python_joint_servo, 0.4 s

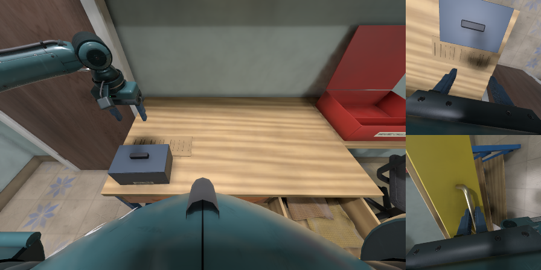R joints -22 76 -92 99 93 82 -112, 68 -428 689, 84 1 -55, -55 1 -84, 10. L joints 99 53 -95 106 91 -87 53, 471 239 975, 10 0 -99, 0 100 0, 73. Torso joints 371. Base. Head 0 49. Camera 107 0 1296, 66 0 -75, 0 -100 0
right.servo_j([-0.390, 1.332, -1.614, 1.723, 1.627, 1.436, -1.955])
right.gripper.move(0.010)
left.servo_j([1.729, 0.922, -1.660, 1.843, 1.589, -1.519, 0.920])
left.gripper.move(0.073)
torso.move(0.371)
base.move(0.000, 0.000, 0.000)
head.move(-0.001, 0.851)

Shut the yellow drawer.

right.servo_j([-0.325, 1.379, -1.561, 1.782, 1.663, 1.328, -1.962])
right.gripper.move(0.007)
left.servo_j([1.729, 0.922, -1.660, 1.842, 1.589, -1.519, 0.920])
